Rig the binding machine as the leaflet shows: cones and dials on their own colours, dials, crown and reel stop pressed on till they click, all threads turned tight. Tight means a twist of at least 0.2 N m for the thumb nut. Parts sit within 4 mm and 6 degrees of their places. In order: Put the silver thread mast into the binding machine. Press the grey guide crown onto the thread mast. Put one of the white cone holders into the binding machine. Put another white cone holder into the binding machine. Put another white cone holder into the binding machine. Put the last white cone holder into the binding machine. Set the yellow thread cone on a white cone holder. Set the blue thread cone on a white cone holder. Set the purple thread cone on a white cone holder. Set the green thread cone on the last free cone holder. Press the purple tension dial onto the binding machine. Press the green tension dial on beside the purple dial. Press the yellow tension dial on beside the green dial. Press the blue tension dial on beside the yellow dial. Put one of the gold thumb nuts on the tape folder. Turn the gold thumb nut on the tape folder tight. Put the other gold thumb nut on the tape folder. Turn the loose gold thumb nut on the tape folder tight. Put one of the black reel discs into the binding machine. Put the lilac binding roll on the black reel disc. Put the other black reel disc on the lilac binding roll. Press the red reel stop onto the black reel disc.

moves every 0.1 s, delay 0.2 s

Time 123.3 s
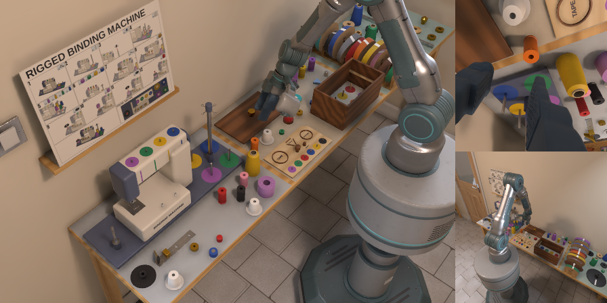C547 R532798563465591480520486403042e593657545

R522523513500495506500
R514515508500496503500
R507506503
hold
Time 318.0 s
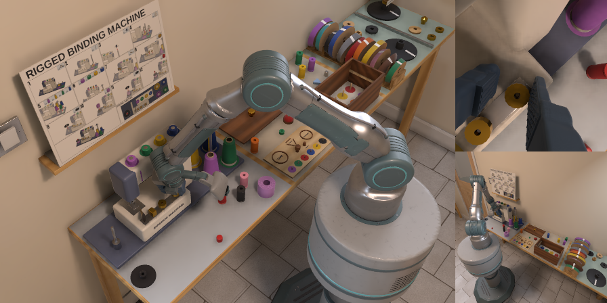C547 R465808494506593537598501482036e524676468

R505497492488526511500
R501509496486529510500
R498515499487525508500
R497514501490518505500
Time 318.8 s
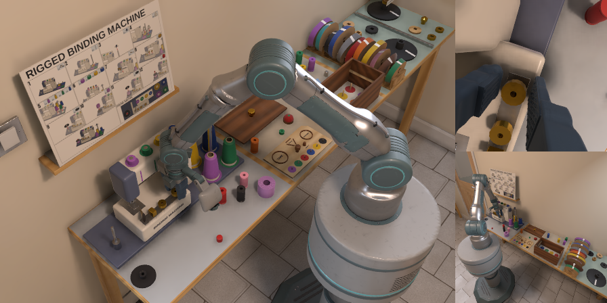C547 R465810490501599512576507435033e526673475

hold
hold
R503499504499500500494
R504499507
R502499508
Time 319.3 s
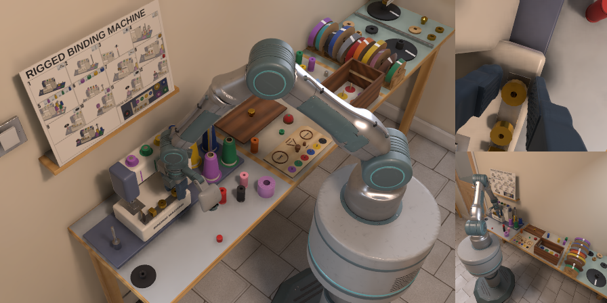C547 R465810490501599512576507435033e526673475

R497499504
R487498491
R479498480
R484498480
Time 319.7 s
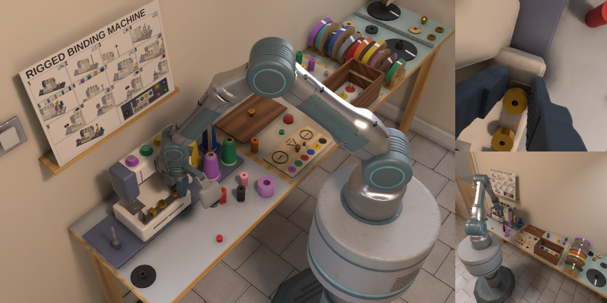C547 R465810491502599511576506435027e526674476

R498498489
R514498507
R522498519
R516498520
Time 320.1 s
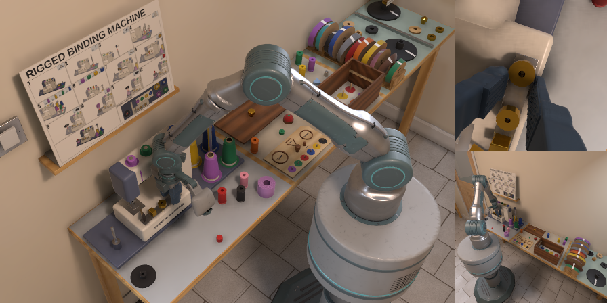C547 R461810486501599511576507435028e524675473

R502498510
R487499493
R479499480
R484499480
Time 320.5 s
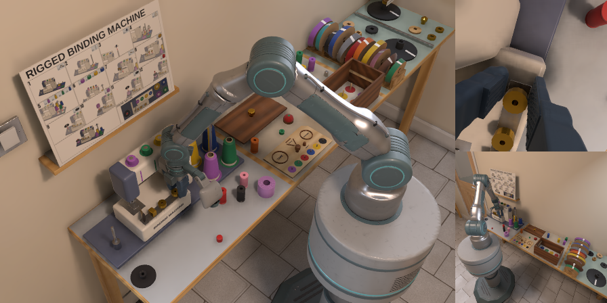C547 R465810491502599511576506435027e526674476

R498499489
R515498507
R523498519500500501500
R516498520
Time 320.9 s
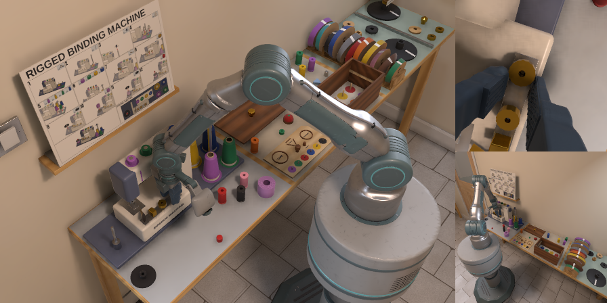C547 R461811486501599512576507435028e524675473

R502498510
R487498493
R479499481
R484499480
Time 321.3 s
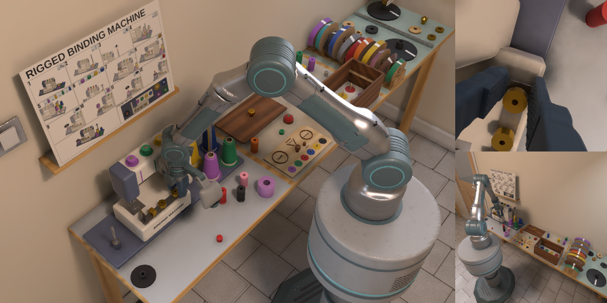C547 R466810492501599511576506435027e526673476

R498498489
R514498506
R522498519
R516498520
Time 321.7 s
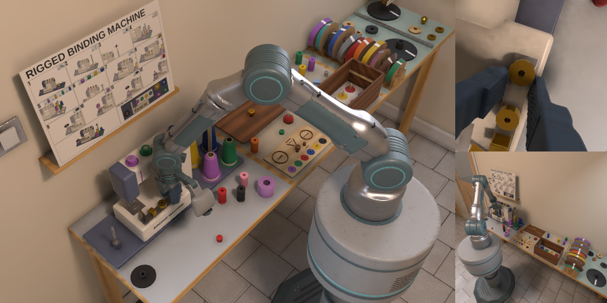C547 R461810486501599512576507435028e524675473

R503498511
R487499493
R479499481
R484499480
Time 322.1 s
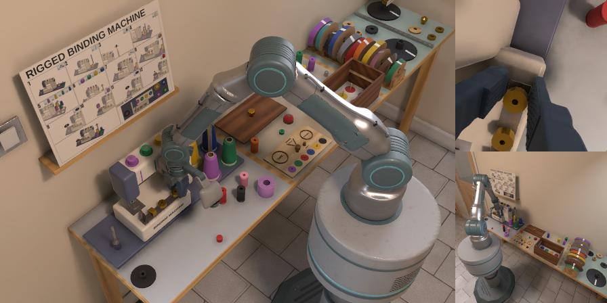C547 R465810491501599511576506435027e526674476

R498499489
R514498506
R522498519
R517498521
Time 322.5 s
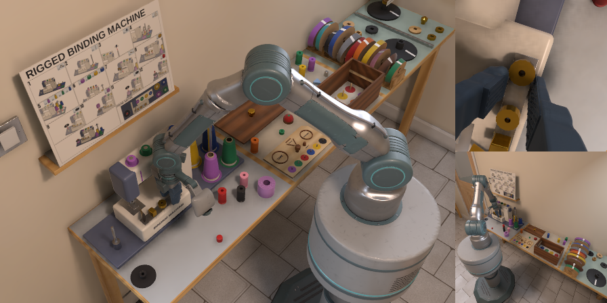C547 R462810487501599512576507435028e525674473

R503502512
R487503494
R478500480
R484499480
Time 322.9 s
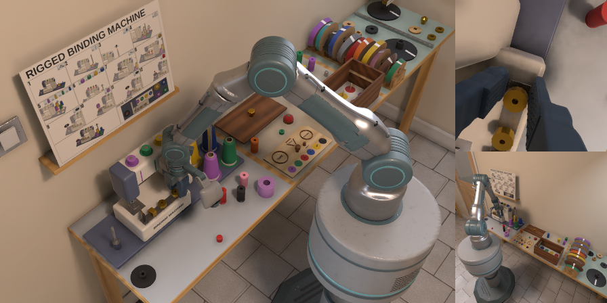C547 R465810491501599511576506435027e526674476

R498499489
R515498507
R523498519
R516498520
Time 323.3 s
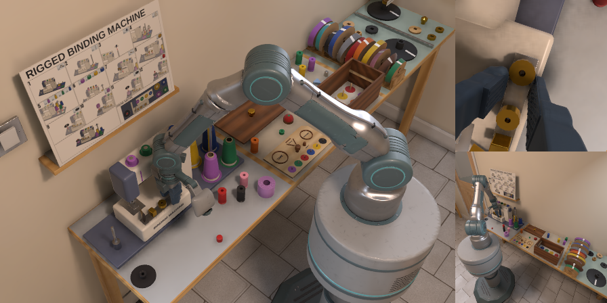C547 R461811486501599512576507435028e524675473

R502502512
R487503494
R479499481
R484499480
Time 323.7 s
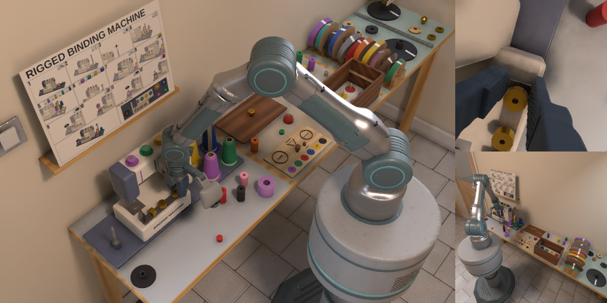C547 R466810492501599511576506435027e527673476

R498498489
R514498506
R522497519
R516498521
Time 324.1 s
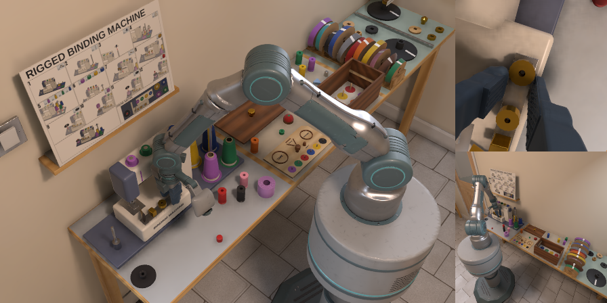C547 R461811486501599512576507435028e524675473

R503501512
R487503494
R478501481
R484499480
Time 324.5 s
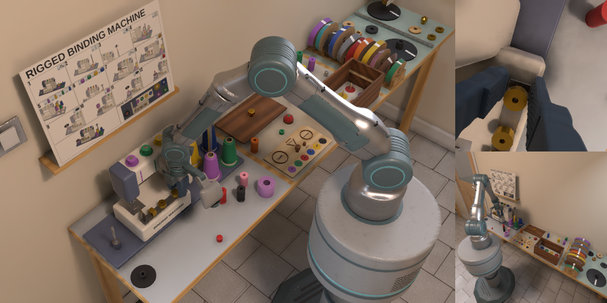C547 R466810492501599511576507435027e527673476

R498499489
R514498507
R523497518
R520498517
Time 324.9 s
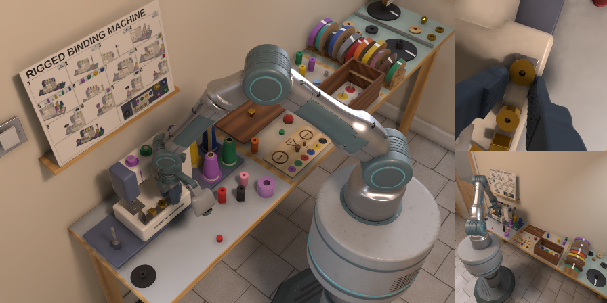C547 R461811486501599512576507435028e524675473

R511501507
hold
hold
R501503501
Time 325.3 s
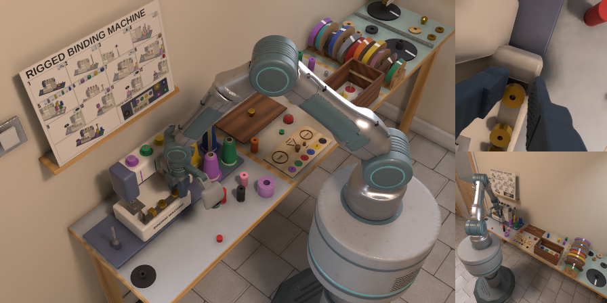C547 R466809491499599512576508435027e528672476

R499503503
R498503504
R495503503
R487503492
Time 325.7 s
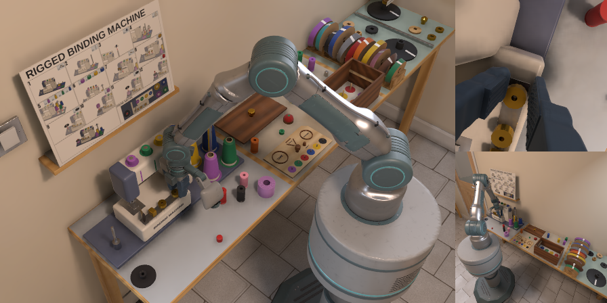C547 R466809492500599512576508435026e527672476

R479500481
R483499479
R495498487
R512498504
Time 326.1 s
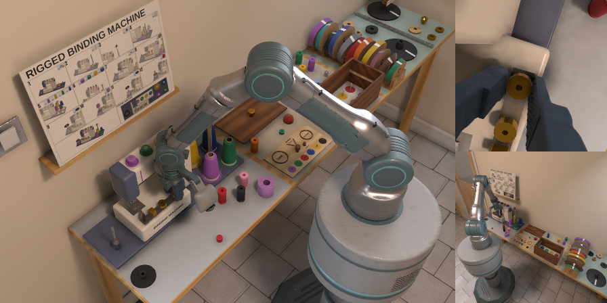C547 R462811488503599512576505435027e525675475

R523497518
R518498519
R509502511499500499505
R500504502498495499500
